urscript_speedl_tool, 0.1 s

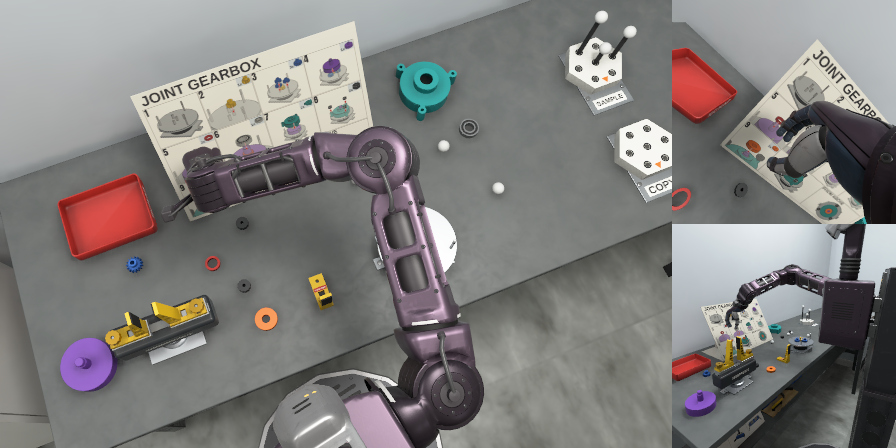R -242 1026 425, -1 100 -2, -42 1 91, 30, tips 12 18 104, 20 60 105, 6 61 105, -8 34 55, -18 33 50. Base. Camera 1207, 0 95 32, 100 0 0

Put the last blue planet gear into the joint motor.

speedl(in_tool([0.186, -0.011, -0.069, -0.05, 0.03, -0.66]), a=5)
rq_move(161)
set_thumb([0.000, 0.000, 0.000])
set_index([0.000, 0.000, 0.000])
set_middle([0.000, 0.000, 0.000])
set_ring([0.000, 0.000, 0.000])
set_little([0.000, 0.000, 0.000])
set_base([0.000, 0.000, 0.00])
